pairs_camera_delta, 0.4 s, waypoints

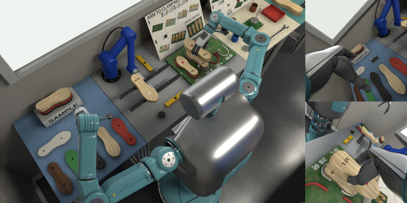R 283 -302 1559, -1 49 87, -77 55 -32, 46, tips 14 15 124, 21 75 125, 4 77 125. L -278 92 1108, 0 48 88, 64 67 -37, 96, tips 15 12 123, 21 -106 124, 4 -106 125. Base. Camera 1345, 0 -48 -88

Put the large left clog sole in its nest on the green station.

R: position x=+69 y=-42 z=+57 rotation rx=+0.5 ry=+0.4 rz=-0.3 grip=-15 thumb thumb_x=+2 thumb_y=+27 thumb_z=-6 index index_x=+0 index_y=-18 index_z=-4 middle middle_x=+0 middle_y=-10 middle_z=-3 | L: position x=+0 y=+0 z=+0 | base forward=+0 left=+0 turn_left=+0.0
